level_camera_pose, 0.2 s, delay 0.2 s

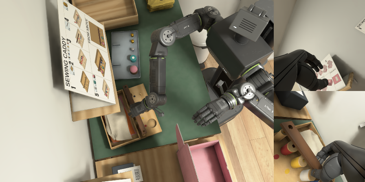R -65 1366 399, -16 96 21, -89 -5 -45, 20, tips 12 21 104, 20 54 106, 5 53 105, -8 36 47, -18 35 43. L 180 968 259, -71 54 -45, 46 84 29, 26, tips 13 -20 104, 18 -59 105, 4 -59 105, -11 -60 102, -23 -61 92. Base. Camera 1458, -4 93 36, 100 4 0
R484841350484596521411495455020t500500500i500500500m500500500r500500500l500500500 L545742315429554455546584529026t500500500i500500500m500500500r500500500l500500500 B500500500

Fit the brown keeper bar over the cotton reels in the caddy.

R484843350484597520411495454005t505535484i497479491m499487494 Lr500501499
